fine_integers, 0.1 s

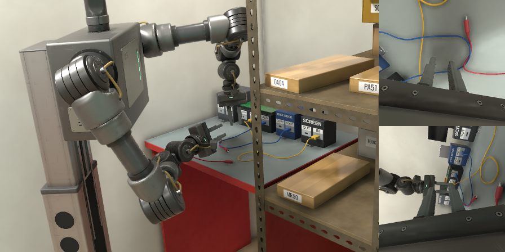R 362 234 141, 61 79 2, 31 -21 -93, 26. L 415 462 94, 8 -10 -99, -99 6 -9, 25. Base. Camera 449 -1301 698, -12 94 -32, 99 10 -9
36174,23449,14076,-15933,2213,-8184,2554,41453,46163,9394,21457,-22776,2012,2458,0,0,0

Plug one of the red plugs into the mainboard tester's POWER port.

36169,23459,14084,-15935,2213,-8186,2554,39388,44151,8762,22549,-20715,2744,2458,-4,0,-2
